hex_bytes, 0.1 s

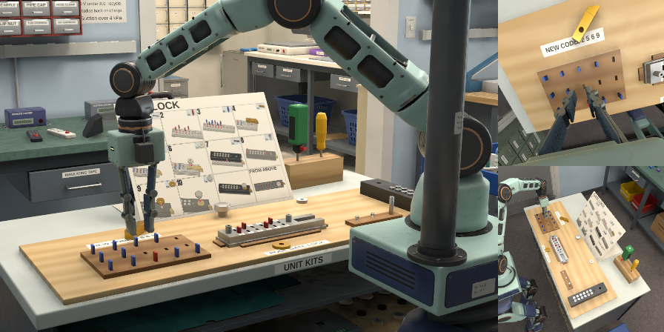R -214 430 1345, 1 100 -1, 86 -1 51, 24. Base. Camera 1395, 0 23 97, 100 0 0

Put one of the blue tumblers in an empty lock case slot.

81F6F480E800800800D37800800800
